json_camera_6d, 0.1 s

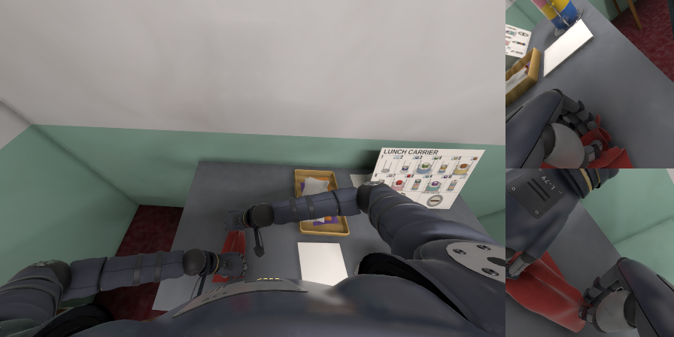R -62 241 694, 4 41 91, -100 4 3, 0, tips 14 38 125, 20 53 126, 4 50 126, -12 47 122, -27 49 110. L -68 402 656, 3 58 81, -100 3 1, 14, tips 16 -34 123, 21 -62 124, 4 -65 125, -13 -63 122, -28 -65 109. Base. Head -9 54. Camera 784, 0 -58 -81
{"right": {"position": [-0.062, 0.241, 0.694], "rotation": [0.028, 0.913, -0.407, -0.999, 0.043, 0.028], "gripper": 0.000, "thumb": [0.014, 0.038, 0.125], "index": [0.020, 0.053, 0.126], "middle": [0.004, 0.050, 0.126], "ring": [-0.012, 0.047, 0.122], "little": [-0.027, 0.049, 0.110]}, "left": {"position": [-0.068, 0.402, 0.656], "rotation": [0.021, 0.813, -0.582, -0.999, 0.034, 0.012], "gripper": 0.014, "thumb": [0.016, -0.034, 0.123], "index": [0.021, -0.062, 0.124], "middle": [0.004, -0.065, 0.125], "ring": [-0.013, -0.063, 0.122], "little": [-0.028, -0.065, 0.109]}, "base": [0.000, 0.000, 0.000], "head": [-0.150, 0.950]}

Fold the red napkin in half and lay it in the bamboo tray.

{"right": {"position": [-0.062, 0.241, 0.694], "rotation": [0.026, 0.913, -0.407, -0.999, 0.042, 0.029], "gripper": 0.000, "thumb": [0.017, 0.058, 0.118], "index": [0.020, 0.041, 0.122], "middle": [0.005, 0.044, 0.123], "ring": [-0.012, 0.047, 0.122], "little": [-0.027, 0.049, 0.110]}, "left": {"position": [-0.068, 0.404, 0.659], "rotation": [0.021, 0.813, -0.582, -1.000, 0.030, 0.006], "gripper": 0.024, "thumb": [0.015, -0.027, 0.124], "index": [0.021, -0.066, 0.125], "middle": [0.003, -0.067, 0.125], "ring": [-0.013, -0.067, 0.122], "little": [-0.027, -0.069, 0.109]}, "base": [0.000, 0.000, 0.000], "head": [-0.150, 0.947]}
